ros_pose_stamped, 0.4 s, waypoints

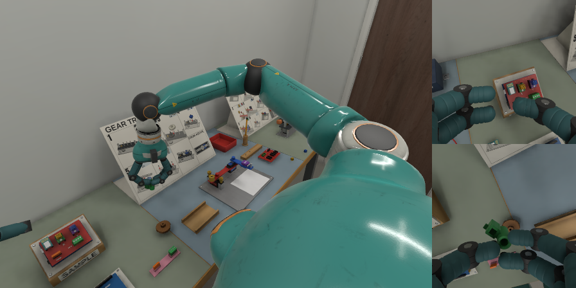R 495 -56 165, 6 9 -99, -35 -93 -10, 2, tips 0 -13 130, 12 12 132, -12 1 127. L 518 260 234, 70 -30 -65, -39 -92 0, 17, tips 0 18 129, 12 -17 131, -12 -16 130. Base. Camera 25 191 589, 57 -64 -51, -75 -66 -2
right_pose: {position: {x: 0.4953, y: -0.0564, z: 0.1645}, orientation: {x: -0.983, y: 0.178, z: -0.022, w: 0.049}}
right_gripper: {position: 0.0025}
right_thumb: {thumb_x: 0.0000, thumb_y: -0.0128, thumb_z: 0.1297}
right_index: {index_x: 0.0115, index_y: 0.0121, index_z: 0.1324}
right_middle: {middle_x: -0.0115, middle_y: 0.0014, middle_z: 0.1274}
left_pose: {position: {x: 0.5177, y: 0.2600, z: 0.2335}, orientation: {x: 0.890, y: -0.179, z: 0.411, w: 0.084}}
left_gripper: {position: 0.0169}
left_thumb: {thumb_x: 0.0000, thumb_y: 0.0176, thumb_z: 0.1294}
left_index: {index_x: 0.0115, index_y: -0.0168, index_z: 0.1308}
left_middle: {middle_x: -0.0115, middle_y: -0.0160, middle_z: 0.1303}
base: {forward: 0.0000, left: 0.0000, turn_left: 0.000}

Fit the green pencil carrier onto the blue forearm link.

right_pose: {position: {x: 0.4338, y: -0.1015, z: 0.1660}, orientation: {x: -0.921, y: 0.380, z: -0.045, w: 0.078}}
right_gripper: {position: 0.0000}
right_thumb: {thumb_x: 0.0000, thumb_y: -0.0055, thumb_z: 0.1253}
right_index: {index_x: 0.0115, index_y: 0.0002, index_z: 0.1254}
right_middle: {middle_x: -0.0115, middle_y: 0.0004, middle_z: 0.1274}
left_pose: {position: {x: 0.5176, y: 0.2597, z: 0.2330}, orientation: {x: 0.890, y: -0.179, z: 0.410, w: 0.083}}
left_gripper: {position: 0.0171}
left_thumb: {thumb_x: 0.0000, thumb_y: 0.0172, thumb_z: 0.1293}
left_index: {index_x: 0.0115, index_y: -0.0166, index_z: 0.1307}
left_middle: {middle_x: -0.0115, middle_y: -0.0161, middle_z: 0.1302}
base: {forward: 0.0000, left: -0.0001, turn_left: 0.000}
